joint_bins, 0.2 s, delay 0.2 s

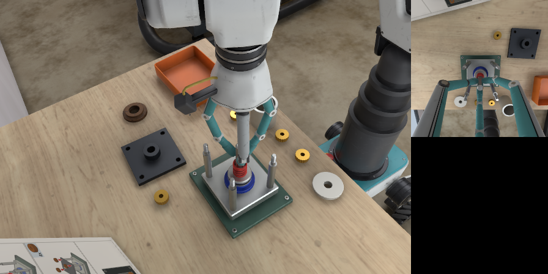R joints 114 9 -95 72 -74 93 2, 564 99 119, 0 0 -100, -49 -87 0, 9, tips 0 -9 199, 10 7 199, -9 6 199. Torso joints 254. Camera 750 373 594, -26 -56 -79, -86 51 -8

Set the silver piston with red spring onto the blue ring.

128 129 128 129 128 128 128 0 128 128 128 128 128 128 128 128 128 128
